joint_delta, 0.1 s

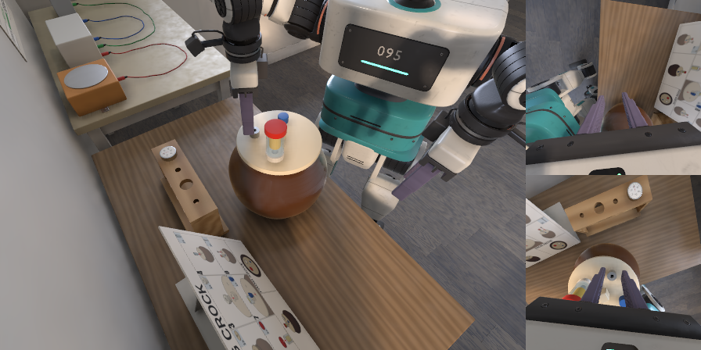R joints 132 54 -110 121 -62 91 118, 350 -219 993, 0 0 -100, -82 -58 0, 38. L joints 131 47 -109 121 -55 79 -31, 340 137 993, -3 -17 -99, 99 -17 0, 41. Torso joints 286. Base. Camera 748 75 1441, -51 -33 -80, -53 85 -1

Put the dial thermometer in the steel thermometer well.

R503547469456470526416532 B500500500
